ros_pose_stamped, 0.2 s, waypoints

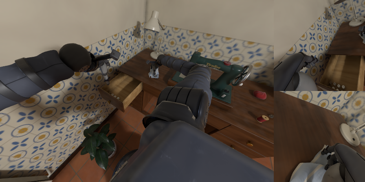R 390 -759 775, 0 0 -100, 69 -72 0, 72, tips 15 -12 123, 16 106 123, 6 43 74, -10 40 66, -21 39 59. L 431 -283 1048, 5 -22 -97, -68 70 -20, 96, tips 15 12 123, 21 -106 124, 4 -106 125, -13 -107 122, -28 -104 102. Camera 95 -64 1348, 37 -53 -76, -82 -58 0
right_pose: {position: {x: 0.3901, y: -0.7590, z: 0.7746}, orientation: {x: -0.928, y: -0.372, z: 0.001, w: 0.001}}
right_gripper: {position: 0.0717}
right_thumb: {thumb_x: 0.0149, thumb_y: -0.0121, thumb_z: 0.1230}
right_index: {index_x: 0.0156, index_y: 0.1059, index_z: 0.1232}
right_middle: {middle_x: 0.0060, middle_y: 0.0434, middle_z: 0.0739}
right_ring: {ring_x: -0.0100, ring_y: 0.0402, ring_z: 0.0659}
right_little: {little_x: -0.0212, little_y: 0.0390, little_z: 0.0595}
left_pose: {position: {x: 0.4314, y: -0.2833, z: 1.0479}, orientation: {x: 0.367, y: -0.923, z: 0.114, w: 0.016}}
left_gripper: {position: 0.0960}
left_thumb: {thumb_x: 0.0151, thumb_y: 0.0120, thumb_z: 0.1231}
left_index: {index_x: 0.0211, index_y: -0.1057, index_z: 0.1242}
left_middle: {middle_x: 0.0040, middle_y: -0.1063, middle_z: 0.1253}
left_ring: {ring_x: -0.0125, ring_y: -0.1068, ring_z: 0.1216}
left_little: {little_x: -0.0282, little_y: -0.1044, little_z: 0.1022}

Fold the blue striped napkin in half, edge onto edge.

right_pose: {position: {x: 0.3899, y: -0.7588, z: 0.7872}, orientation: {x: -0.928, y: -0.372, z: 0.001, w: 0.001}}
right_gripper: {position: 0.0720}
right_thumb: {thumb_x: 0.0150, thumb_y: -0.0128, thumb_z: 0.1225}
right_index: {index_x: 0.0154, index_y: 0.1067, index_z: 0.1233}
right_middle: {middle_x: 0.0060, middle_y: 0.0435, middle_z: 0.0734}
right_ring: {ring_x: -0.0101, ring_y: 0.0401, ring_z: 0.0657}
right_little: {little_x: -0.0213, little_y: 0.0395, little_z: 0.0590}
